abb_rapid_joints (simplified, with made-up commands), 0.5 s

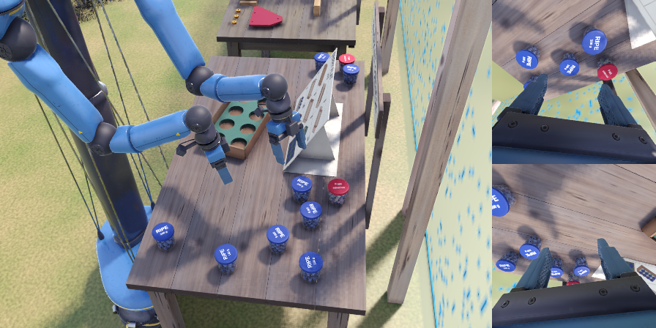R joints -31 18 96 4 -103 -26, 497 54 223, 13 17 -98, -85 53 -2, 72. L joints 0 26 89 2 -99 -10, 636 214 256, 28 -3 -96, 17 99 2, 81. Torso joints 815. Base. Camera 1276 -664 1304, -49 51 -71, 77 64 -7
T_ROB_R: MoveAbsJ [-30.9,17.8,96.3,4.5,-102.7,-25.8], v10, fine, tool0;
T_ROB_R: g_MoveTo 72.3;
T_ROB_L: MoveAbsJ [0.4,25.8,89.4,1.7,-99.2,-9.9], v10, fine, tool0;
T_ROB_L: g_MoveTo 81.2;
Set_torso [815.1];
Set_base [0.0,0.0,0.0];

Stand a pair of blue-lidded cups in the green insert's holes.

T_ROB_R: MoveAbsJ [-31.0,17.8,96.4,4.4,-102.7,-25.8], v150, fine, tool0;
T_ROB_L: MoveAbsJ [0.4,25.8,89.4,1.8,-99.2,-9.9], v150, fine, tool0;
Set_base [13.1,-18.0,-3.5];
